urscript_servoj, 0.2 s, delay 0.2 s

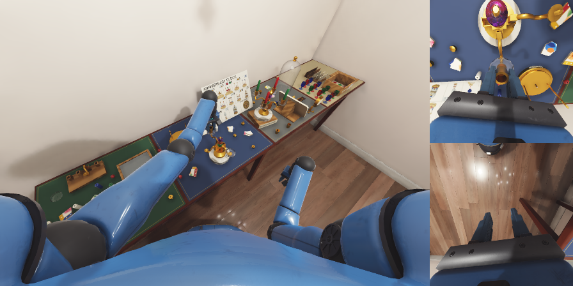R joints 31 2 102 0 -104 10, 394 -406 824, 0 0 -100, 66 75 0, 41. L joints -18 53 44 0 -97 38, 682 18 962, 0 0 -100, -34 94 0, 26. Torso joints 706. Base. Head -1 54. Camera 103 -1 1621, 58 -1 -81, -1 -100 0
servoj([0.5449, 0.0332, 1.7757, 0.0000, -1.8080, 0.1752]) # right
rq_move(143) # right
servoj([-0.3151, 0.9330, 0.7619, 0.0043, -1.6943, 0.6665]) # left
rq_move(184) # left
set_torso([0.706])
set_base([0.000, 0.000, 0.0000])
set_head([-0.0101, 0.9497])

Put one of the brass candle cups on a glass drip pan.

servoj([-0.3191, 0.9370, 0.7495, -0.0019, -1.6904, -0.2157]) # left
rq_move(197) # left
set_base([0.000, 0.000, 0.0001])
